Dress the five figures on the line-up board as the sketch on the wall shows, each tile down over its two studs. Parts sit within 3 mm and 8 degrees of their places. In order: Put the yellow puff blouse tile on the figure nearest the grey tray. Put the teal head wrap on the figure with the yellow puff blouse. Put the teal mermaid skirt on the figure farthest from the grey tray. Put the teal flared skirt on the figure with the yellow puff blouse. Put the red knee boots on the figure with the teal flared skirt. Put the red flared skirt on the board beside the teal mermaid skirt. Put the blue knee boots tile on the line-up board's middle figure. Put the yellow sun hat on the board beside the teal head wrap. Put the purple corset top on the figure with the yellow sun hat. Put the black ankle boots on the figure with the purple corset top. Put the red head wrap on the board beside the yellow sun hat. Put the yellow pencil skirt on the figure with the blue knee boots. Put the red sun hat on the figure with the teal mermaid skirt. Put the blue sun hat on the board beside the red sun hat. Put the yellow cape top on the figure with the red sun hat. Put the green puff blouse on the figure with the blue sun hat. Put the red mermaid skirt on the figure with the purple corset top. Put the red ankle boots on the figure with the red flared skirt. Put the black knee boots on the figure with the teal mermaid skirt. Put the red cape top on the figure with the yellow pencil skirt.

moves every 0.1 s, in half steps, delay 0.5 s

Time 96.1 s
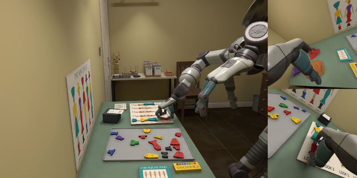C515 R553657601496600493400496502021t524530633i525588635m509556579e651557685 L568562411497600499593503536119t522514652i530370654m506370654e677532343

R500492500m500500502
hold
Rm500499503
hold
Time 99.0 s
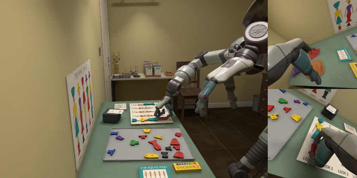C515 R553656601519597488402519503021t524529633i525588635m509555582e646557684 L568562411497600499593503536119t522514652i530370654m506370654e677532343

Rm500501498
Rt500506498i500495499m500501497
Rt500507498
hold
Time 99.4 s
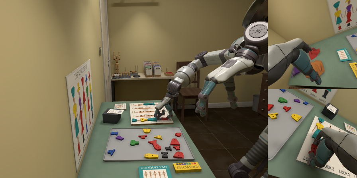C515 R553657601518598488402519503021t524529633i525587635m509555582e646558684 L568562411497600499593503536119t522514652i530370654m506370654e677532343

Ri501495499
Rt500504499i500497500
Rt501500500i500499500
Rt500499500i500501500
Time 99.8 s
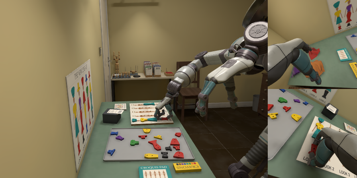C515 R553657601518598488402519503021t524529634i525587635m509556580e646558684 L568562411497600499593503536119t522514652i530370654m506370654e677532343

hold
R502504499t500498500i500502500
Rt500498500i500503500
Rt500495500i499506501
Rt500496500i499506501
